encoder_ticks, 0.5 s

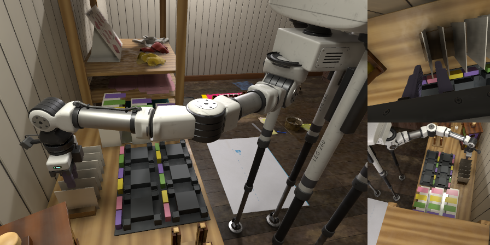R joints -35 92 91 51 -93 -90 -16, 913 114 159, 1 -1 -100, 2 -100 1, 24. Torso joints 660. Base. Camera 697 601 659, -18 -81 -55, -98 19 4
1647,3100,3081,2624,990,1023,1860,24,660,0,0,2048

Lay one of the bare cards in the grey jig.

1674,3088,3084,2570,1001,1034,1887,24,660,0,0,2048
